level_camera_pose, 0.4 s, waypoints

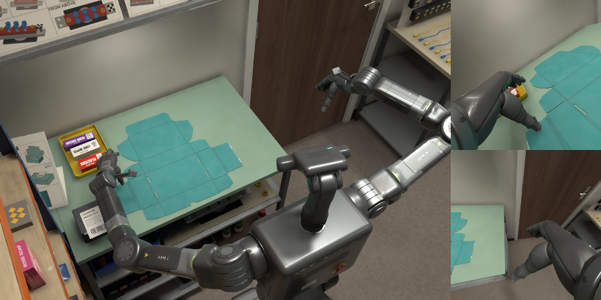R 366 1171 1173, -45 89 -5, -1 5 100, 96, tips 15 -12 123, 21 106 124, 4 106 125, -13 107 122, -28 104 102. L -383 1424 1034, 10 92 38, 27 34 -90, 96, tips 15 12 123, 21 -106 124, 4 -106 125, -13 -107 122, -28 -104 102. Base. Camera 2360, 1 78 62, 100 -2 0
R591793543455589495499505600096t500500500i500500500m500500500r500500500l500500500 L404856509510592538527534410096t500500500i500500500m500500500r500500500l500500500 B500500500

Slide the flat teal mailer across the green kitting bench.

R596810552431572490514526596096
